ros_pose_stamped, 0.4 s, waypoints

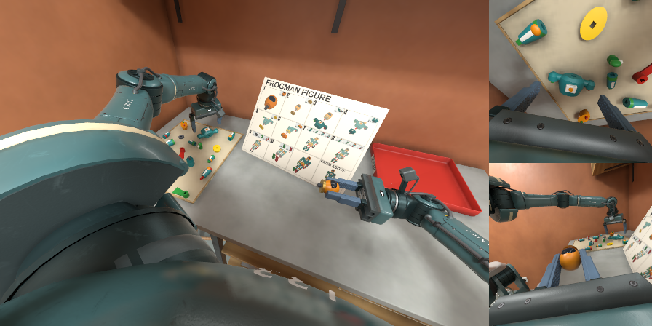R 444 128 157, -53 85 8, 85 53 1, 35. L 454 699 68, 5 26 -96, -98 18 0, 110. Base. Head 47 44. Camera 85 60 527, 49 53 -69, 73 -68 0
right_pose: {position: {x: 0.4437, y: 0.1284, z: 0.1566}, orientation: {x: -0.327, y: -0.595, z: -0.359, w: 0.640}}
right_gripper: {position: 0.0346}
left_pose: {position: {x: 0.4538, y: 0.6992, z: 0.0678}, orientation: {x: -0.634, y: 0.761, z: 0.088, w: 0.103}}
left_gripper: {position: 0.1100}
base: {forward: 0.0000, left: 0.0000, turn_left: 0.000}
head: {pan: 0.819, tilt: 0.767}

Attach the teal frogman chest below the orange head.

right_pose: {position: {x: 0.4436, y: 0.1283, z: 0.1566}, orientation: {x: -0.327, y: -0.595, z: -0.359, w: 0.640}}
right_gripper: {position: 0.0000}
left_pose: {position: {x: 0.4540, y: 0.6979, z: 0.0303}, orientation: {x: -0.634, y: 0.761, z: 0.088, w: 0.103}}
base: {forward: -0.0001, left: 0.0000, turn_left: 0.000}
